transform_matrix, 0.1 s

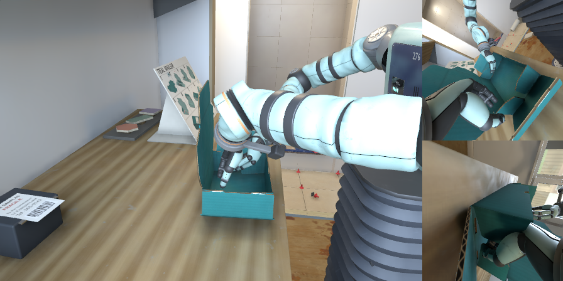R 476 -66 24, 78 -6 -62, 4 100 -4, 0, tips 13 30 103, 18 40 104, 4 40 103. L 484 177 113, 24 -1 -97, 1 100 -1, 24, tips 12 -21 104, 17 -58 105, 2 -58 105. Base. Camera 446 764 416, 11 -93 -35, -99 -12 0
right matrix: -0.624 0.043 0.780 0.476 -0.005 0.998 -0.059 -0.066 -0.782 -0.041 -0.622 0.024; gripper: 0.000; thumb: 0.013 0.030 0.103; index: 0.018 0.040 0.104; middle: 0.004 0.040 0.103
left matrix: -0.970 0.006 0.242 0.484 0.003 1.000 -0.014 0.177 -0.242 -0.013 -0.970 0.113; gripper: 0.024; thumb: 0.012 -0.021 0.104; index: 0.017 -0.058 0.105; middle: 0.002 -0.058 0.105
base: 0.000 0.000 0.000

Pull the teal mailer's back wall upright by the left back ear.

right matrix: -0.611 0.043 0.790 0.476 -0.006 0.998 -0.059 -0.066 -0.791 -0.040 -0.610 0.021; thumb: 0.015 0.055 0.091; index: 0.015 0.022 0.094; middle: 0.004 0.035 0.101
left matrix: -0.980 0.029 0.198 0.475 -0.004 0.986 -0.168 0.211 -0.200 -0.165 -0.966 0.138; gripper: 0.051; thumb: 0.013 -0.008 0.105; index: 0.018 -0.071 0.105; middle: 0.003 -0.072 0.105
